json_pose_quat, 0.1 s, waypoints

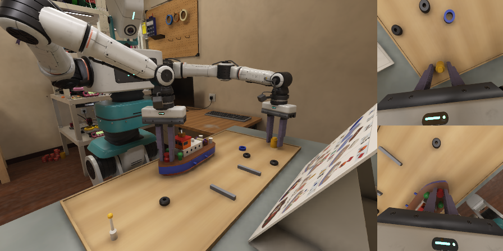R 405 -92 889, 0 0 -100, -85 -53 0, 21. L 601 344 854, 0 0 -100, -93 37 0, 44. Base. Camera 837 -449 1161, -65 70 -29, 74 67 -3
{"right": {"position": [0.405, -0.092, 0.889], "rotation": [0.001, 0.875, -0.485, 0.003], "gripper": 0.021}, "left": {"position": [0.601, 0.344, 0.854], "rotation": [0.000, 0.561, -0.828, 0.001], "gripper": 0.044}, "base": [0.000, 0.000, 0.000]}

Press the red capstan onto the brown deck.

{"right": {"position": [0.406, -0.093, 0.888], "rotation": [0.002, 0.874, -0.486, 0.002], "gripper": 0.032}, "left": {"position": [0.602, 0.344, 0.854], "rotation": [0.001, 0.561, -0.828, 0.001], "gripper": 0.004}}
